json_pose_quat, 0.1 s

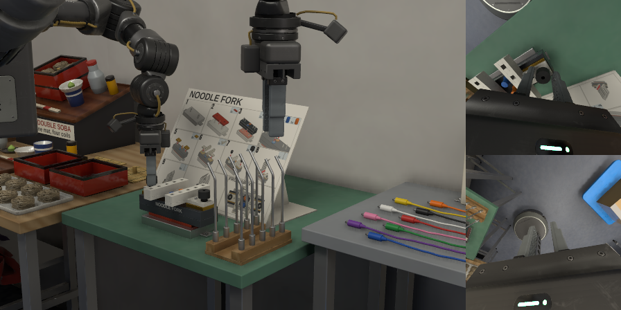R 440 -401 351, -1 0 -100, -17 -99 0, 28. L 408 256 100, 0 0 -100, 24 97 0, 34. Base. Camera 65 -1295 549, 32 92 -24, 94 -33 0
{"right": {"position": [0.440, -0.401, 0.351], "rotation": [0.001, -0.996, 0.086, 0.003], "gripper": 0.028}, "left": {"position": [0.408, 0.256, 0.100], "rotation": [0.001, -0.121, -0.993, -0.002], "gripper": 0.034}, "base": [0.000, 0.000, 0.000]}

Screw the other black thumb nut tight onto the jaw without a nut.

{"left": {"position": [0.408, 0.255, 0.100], "rotation": [0.001, -0.050, -0.999, -0.001], "gripper": 0.014}}
